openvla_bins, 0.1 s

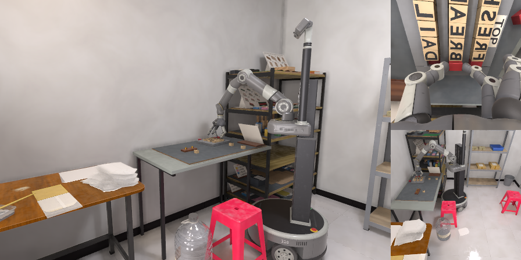R 224 57 2214, -4 98 21, -68 -18 71, 28, tips 0 -27 176, 30 109 168, 0 24 178, -30 110 169. Base. Camera 491, -1 -99 -17

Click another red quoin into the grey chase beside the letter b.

127 130 128 128 128 128 23 128 128 128 128 128 128 128 128 128 128 128 128 128 128 128
